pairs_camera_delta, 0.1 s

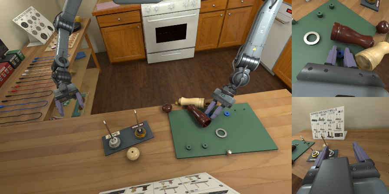R -326 51 700, 47 71 -52, -88 40 -25, 78. L 318 84 786, -51 81 28, -54 -56 62, 26. Base. Camera 686, -11 -69 -71

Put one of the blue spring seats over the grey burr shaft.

R: position x=+0 y=+0 z=+0 rotation rx=-0.1 ry=-0.1 rz=+0.1 | L: position x=-3 y=-12 z=-12 grip=-26 | base forward=+0 left=+0 turn_left=+0.0
